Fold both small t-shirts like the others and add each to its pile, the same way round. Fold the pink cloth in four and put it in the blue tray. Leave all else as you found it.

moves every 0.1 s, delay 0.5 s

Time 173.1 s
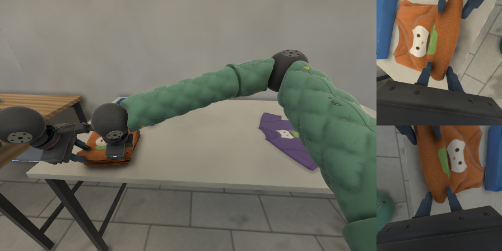C532 R438595351475586543490453588036e571524360 L407595347513587548510547412036e305548240

R527487507489505496500 L516486509489502504500
R537493511492504497500 L521492513492501503500
R543495512494502497500 L524496514494501502500
R543496511495502498500 L524497513495501501500
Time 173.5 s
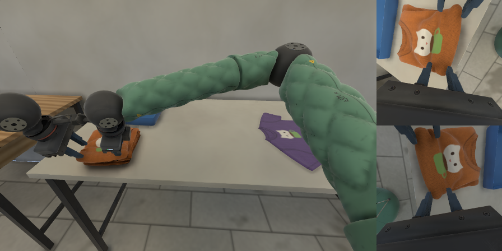C532 R438586350479590538491460591036e571519359 L408587346511590541508540409036e306543244

R541497511496502498500 L523496514496501501500
R541498512496502498500e536506492 L523497514496501501500
R543498512496502497500 L523498514496501502500
R543498512496502497500 L524498514496501502500
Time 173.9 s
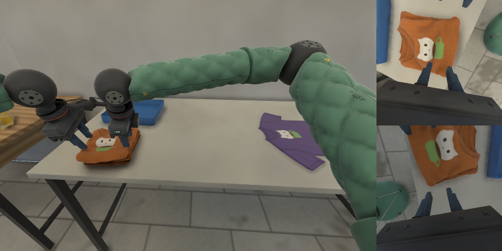C532 R451582353486596526495473596036e585521357 L415582351508596528503528404036e312529261

R543498512495502498500 L524498514496501501500
R543499512496501498500 L524499514496501501500
R543499511497501498500e534508487 L524498514496501501500e523486532
R542499511497502499500e533507486 L523499513497501501500e524487530
